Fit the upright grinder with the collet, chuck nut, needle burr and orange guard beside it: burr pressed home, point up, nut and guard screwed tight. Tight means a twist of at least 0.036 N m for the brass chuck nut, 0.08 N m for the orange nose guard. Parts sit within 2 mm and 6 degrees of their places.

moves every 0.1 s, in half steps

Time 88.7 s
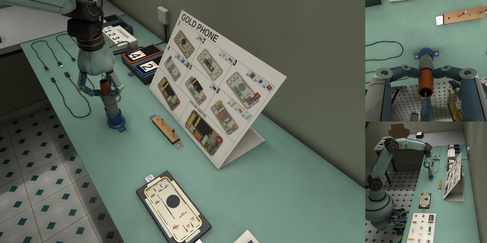C548 R446601373499600501507501400027t500478633i518511632m482511633e423505296

R500500500500386500500
R500500500500382500500i502501500m498501500
R500500500500382500500
R500500500500380500500
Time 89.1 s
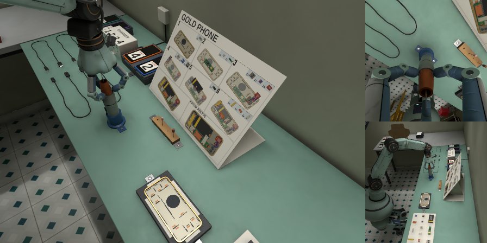C548 R446601373500600500580500440033t500475632i521512632m479512633e423505296

R500500500500382500500m499500500
R500500500500382500500
R500500500499380502500
R500500500499380502500
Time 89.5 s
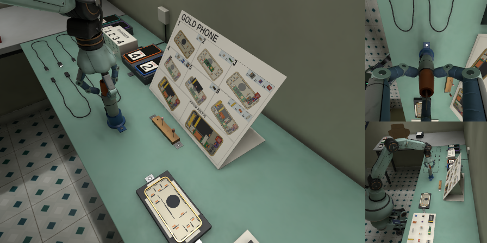C548 R446601373500600499597500525034t500475632i521512632m478512633e423505296

R500500500500382500500
R500500500500384500500
R500500500500380500500
R500500500499382502500
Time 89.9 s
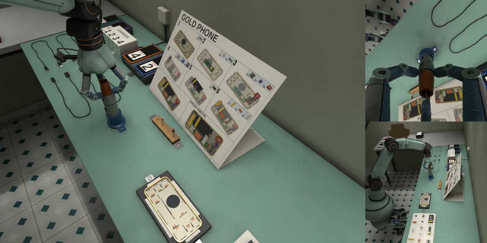C548 R446601373501600500542500591034t500475632i521512632m478512633e423505296

R500500500499380502500
R500500500500380500500
R500500500502382501500
R500500500500382500500
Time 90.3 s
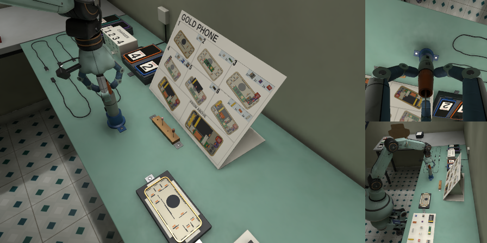C548 R446601373501600500456500590034t500475632i521512632m478512633e423505296

R500500500500382500500
R500500500500388500500
R500500500500430500500
R500500500
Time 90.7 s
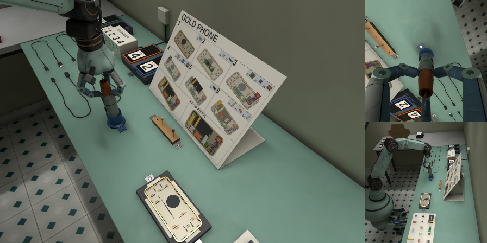C548 R446601373501600501407500537034t500475632i521512632m478512633e423505295

R500500500500496500500
hold
hold
R500500500500504500500t500505500i496498500m504498500
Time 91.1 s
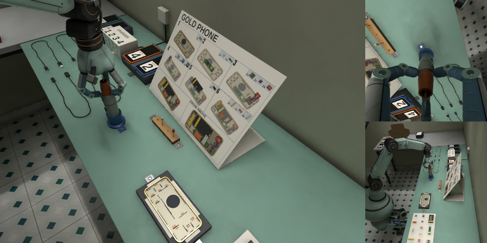C548 R446601373501600501406500535034t500475632i521512632m478512633e423505295

R500500500500516500500
R500500500500552500500t500505500i496498500m504498500
R500500500500590500500t500499500i496498500m501500500
R500500500500608500500i499500499m501499499
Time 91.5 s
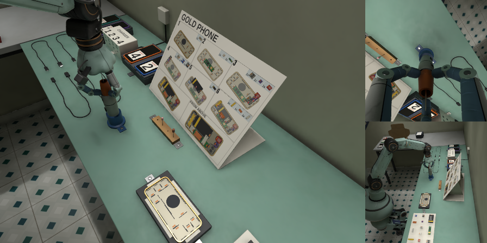C548 R446601373501600501426500567026t500479633i518510633m482511633e423505296

R500500500500612500500t500502498i496498497m505496497
R500500500500612500500t500506496i492496494m509494494
R500500500500612500500t500508496i490494494m511493493
R500500500500612500500
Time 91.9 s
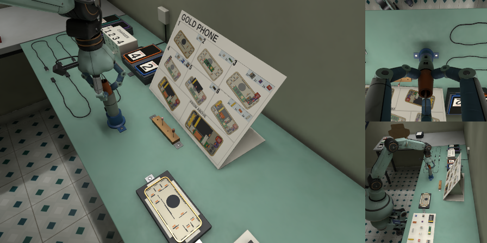C548 R446601373501600500499500600023t500480631i516509631m483511632e423505296

R501500498500608500500t500506497
R501500498500588500500
R501500498500568500500
R499500497500558500500
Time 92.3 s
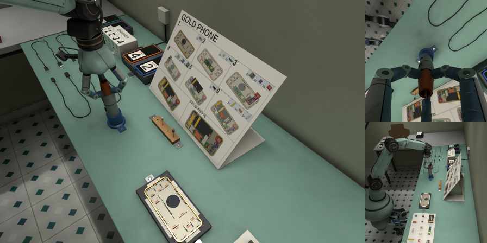C548 R446601373500600500562500579023t500480631i517509631m483511632e423505296

R499500497500556500500
R498500499500556500500
R498500499500556500500i489497494
R498500499500556500500
